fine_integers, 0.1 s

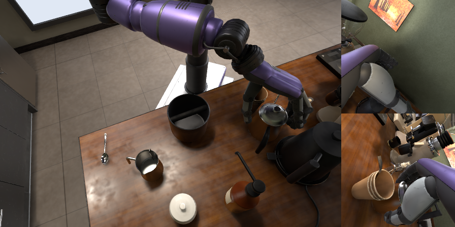R 594 478 84, 36 21 -91, -38 92 7, 113, tips 27 12 218, 37 152 219, 7 152 220, -22 152 213, -48 153 192. L 612 605 516, 92 -10 -37, -5 -99 13, 168, tips 26 19 216, 37 -182 218, 7 -183 219, -22 -184 213, -49 -181 180. Camera 1045 343 721, -45 -28 -85, -41 91 -8
59380,47816,8395,-5068,26860,2063,11316,2654,1226,21762,3701,15174,21940,683,15151,21987,-2171,15184,21279,-4783,15291,19208,61210,60510,51597,24906,451,16694,16800,2639,1852,21620,3681,-18238,21830,700,-18294,21925,-2188,-18398,21274,-4902,-18076,18001

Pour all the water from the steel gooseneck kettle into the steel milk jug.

59331,47820,9482,-5068,26859,2064,11251,2696,1149,21754,3707,15096,21942,682,15092,21885,-2166,15213,21279,-4849,15710,19016,61210,60508,51603,24895,452,16708,16800,2628,1851,21620,3685,-18234,21832,700,-18292,21926,-2189,-18398,21274,-4910,-18074,18003
